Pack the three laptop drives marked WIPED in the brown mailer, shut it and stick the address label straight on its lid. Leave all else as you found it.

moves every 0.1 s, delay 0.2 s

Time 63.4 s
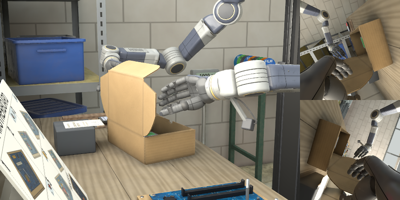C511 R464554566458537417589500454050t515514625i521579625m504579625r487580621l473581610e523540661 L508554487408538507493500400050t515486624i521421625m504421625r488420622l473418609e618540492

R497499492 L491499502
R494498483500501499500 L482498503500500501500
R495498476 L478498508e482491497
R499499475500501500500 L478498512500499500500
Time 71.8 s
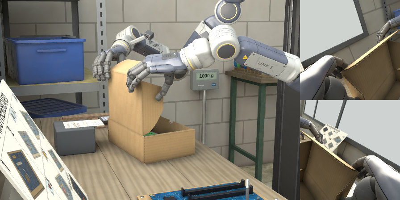C511 R470544549504585447448457426059t514510624i521583625m504583625r487584621l473586610e525545650 L496544502459585533591542503059t514490625i521417625m504417625r488416622l473414609e610543497

R509506504500496495500t503502500 L508505505504504498500t504498499
R513510506500494493500t503502500 L512509507506506497500
R515513507499493492500 L515512508507507496500
R516515507499493493500 L515515509506506496500t503499500
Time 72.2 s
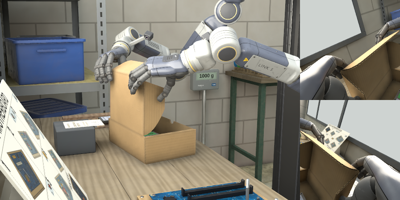C511 R473546550512584448449460424057t516511624i521583625m504583625r487584621l473586610e526546651 L498546504463584539592540500057t515489624i521417625m504417625r488416622l473414609e611544497

R515516507500496496500t502500500 L514517509504504497500
R514518507500498498500t501499500 L514519508t501500501
R514519507 L513519508
R512520506 L511520507t500501501e511510509
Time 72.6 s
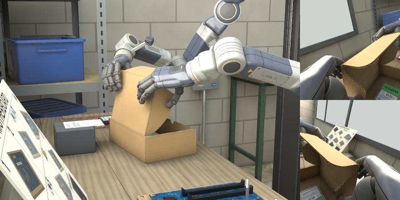C511 R480553553522583448452463421057t516512624i521584625m504583625r487584621l473586610e531549652 L505554508469583547593536497057t517488624i521416625m504417625r488416622l473414609e614547500

R510521505t500499500i500498500 L510521505
R507521504 L508521504500501500500
R505519503e509505501 L505519503t499500500
R504514501e505502502 L503514503
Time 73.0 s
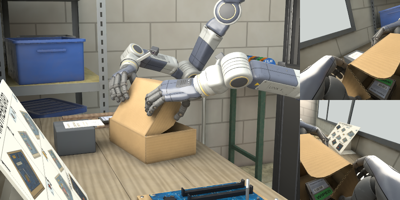C511 R484562556522582448452463421059t516510624i521585625m504583625r487584621l473586610e538554653 L509562510469583547593537496059t516490625i521415625m504417625r488416622l473414609e619552505

R502507501t500500501i500497500 L502507502r500502500l500502500
Rt500501501i500497501 Lt501494500i500503500m500502500r500505500l500505500
Lt502492500i500504500m500503500
Rt501501500r500498500l500498500
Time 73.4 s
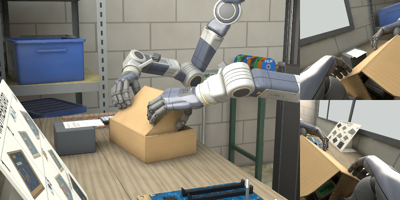C511 R485566556522582448452462420060t515509625i522584626m504584625r487584621l473586610e540555653 L510566510469583547593537496059t514490625i521416625m504416625r488419622l473418610e620553507

Rt501507500i499496500m500498500r500495500l500494500 Li500504500m500504499r500501500l500502500
Lm500503500l500501500
Rt501507499 Lt502498500m500502500
Rt501506499i500496499m500498500r500497500l500499500 Lt502499500i499502500
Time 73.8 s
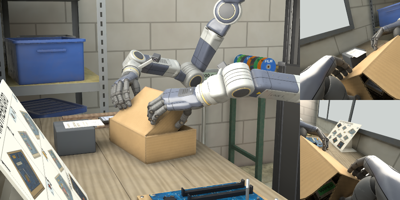C511 R485566556522582448452463420057t514511625i521583626m504583625r487580621l473581610e540555653 L509566510469583547593537496055t515487625i521417625m504417625r488420622l473420609e620553507

Rt501506499i500495499m500497500r500496500l500498500 Lt502500500i499501500m499501500
Ri500494500m500496500r500499500l500497500 L501498499500499499500t501500500
Rr500499500 L504491495501498498500i501500500m500501500
Rt501503500l500498500 L506482491502498496500t500501500i501499500m501499500r500499500l500499500
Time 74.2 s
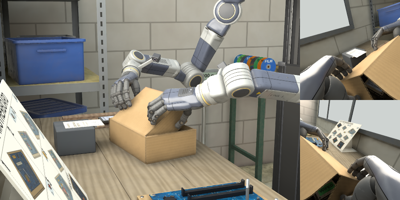C511 R485566556522583448452463420052t514515624i522582625m504582625r487578622l473578610e540555653 L509566510470583547593536496056t515488625i521417625m504417625r488420622l473420609e620553507

Rt501501501i499496500 L506474489503497492500t500502500i501497500m501497500r500497500l500497500
Ri499497500 L503473489505495489500t500509500i500491500m500490500r500488500l500489499
Rt501500500 L497480495507494487500t500517500i499484500m500483500r500483500l500483496
Rm500498500 L492488501508494485500t500522498i499481499m499480500r500481500l500481493
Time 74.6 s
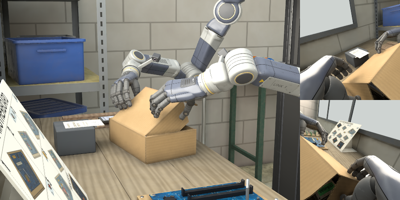C511 R485566556522583448452463420052t514514625i521581626m504581625r487578622l473577610e540555653 L511556505478583551597523504068t515493625i522411626m505411625r488412622l472412609e618548501

Rt501499500 L489491504508494485500
Ri500498500 L488492505507494485500r500492500e480479485
L489493506507494485500r500495500
L488494507508493485500
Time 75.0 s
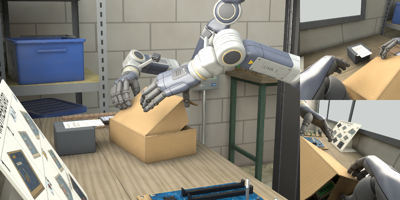C511 R485566556522583448452463420053t514513625i521581626m504581625r487578622l473577610e540555653 L508553507490581558599502513096t515512623i521394624m504394625r488396622l472396603e610540494

L486496509508493485500
L484499512507494486500
Rm500499500 L481502517507494486500
L478504522508494485500
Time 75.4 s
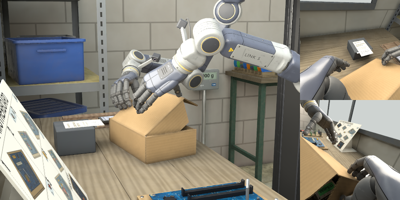C511 R485566556522583448452463420053t514513625i521581626m504581626r487578622l473577610e540555653 L502551511502574567595478522096t515512623i521394624m504394625r487393622l472396602e600532491

L475506525508494485500
L475509526507494486500
L478516523506495488500
L484521517504496491500
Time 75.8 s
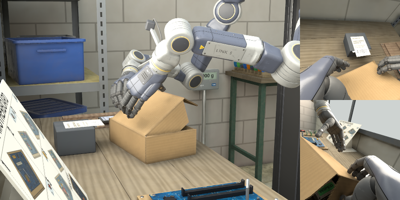C511 R485566556522583448452463420053t514513625i522581626m505581626r487578622l473577610e540555653 L490554523512562577584452526096t515512623i521394624m504394625r487393622l472396602e585526496

L493524509502497496500e489499509
L500522503
L506516502
R501499502i500499500 L507509503
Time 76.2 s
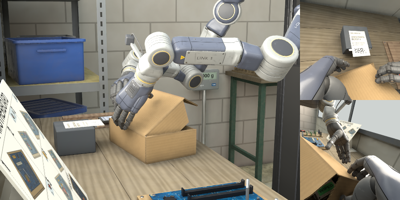C511 R485566556522583448452463420053t514513625i522581626m505581626r487578622l473577610e540555653 L486563526513559580580446527096t515512623i521394624m504394625r488393622l472396602e580525501

R499493507501501498500t501500500m500499500 L505503502
R497485514503502497500t501509499i499496499m499498499r500498500l500501500 L503501502
R497477524505502495500t501510499r500498500 Lt499499500
R501476533508503495500t501510499i500495500m500497500r500497500l499500500 Lt499498501
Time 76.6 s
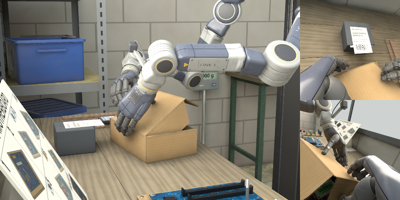C511 R484563559524583450451466420050t515515624i521580626m504580625r487577622l473577610e539554655 L488566527513559580580446527096t516514623i521394624m504394625r488393622l472396602e581527501

R511482539512504496500t500502500i500496500m500496500r500495500l499496500 Lt498498501
R519489541515505497500t499508500i500489500m500489500r500488500l500490500 Lt498497501
R524492539516505498500t499508501i500488500m500488500r500488500l500489500e505496518
R527495532516505498500t500508500i500489500m500488500r500495500l500495500
